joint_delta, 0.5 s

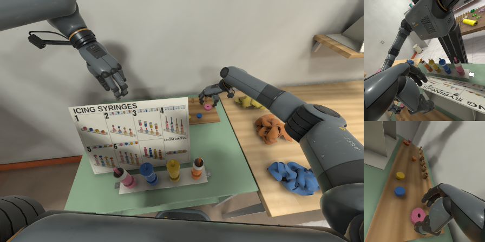R joints 64 36 -62 57 102 -56 -50, 697 -118 49, 0 0 -100, 34 94 0, 52, tips 17 13 124, 27 81 124, 6 81 125, -13 40 66. L joints 102 88 -90 103 148 -89 -87, 469 250 314, 0 0 -100, 51 86 0, 48, tips 17 -14 124, 26 -78 124, 6 -79 124, -13 -40 66. Torso joints 657. Base. Camera 125 4 605, 61 3 -79, 5 -100 0

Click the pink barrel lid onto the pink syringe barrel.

R500501500501500500500501t500500500i500500500m500500500r500500499 L475488503425484494497499t500500500i500500500m500501500r500500500 B500500500
